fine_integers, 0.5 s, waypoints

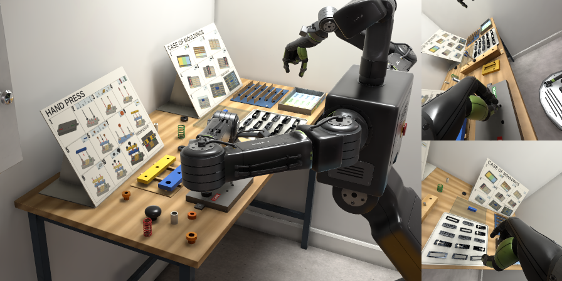R 343 -420 231, 0 1 -100, 94 -34 -1, 27, tips 15 18 125, 15 76 126, 7 44 74, -10 40 66, -21 39 60. L 355 62 62, 0 1 -100, -27 96 1, 0, tips 15 -40 124, 22 -52 126, 4 -53 126, -12 -47 121, -27 -49 110. Base. Camera -176 1340 828, 39 -81 -43, -90 -44 2
34298,-42026,23125,-25677,-17922,-93,2671,1508,1802,12467,1510,7551,12569,654,4393,7431,-990,3988,6584,-2149,3885,5983,35453,6224,6160,-4202,31101,227,0,1511,-3979,12428,2159,-5203,12599,385,-5284,12609,-1240,-4705,12142,-2715,-4904,10954,0,0,0

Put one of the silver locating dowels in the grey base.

34332,-42086,23092,-25672,-17974,-136,2762,1568,1792,12454,1504,7579,12563,574,4392,7370,-1014,3999,6512,-2093,3884,5915,35355,6033,5584,-4347,31083,196,0,1534,-4539,12291,2061,-4963,12435,387,-5098,12530,-1240,-4702,12143,-2708,-4903,10955,16,51,0
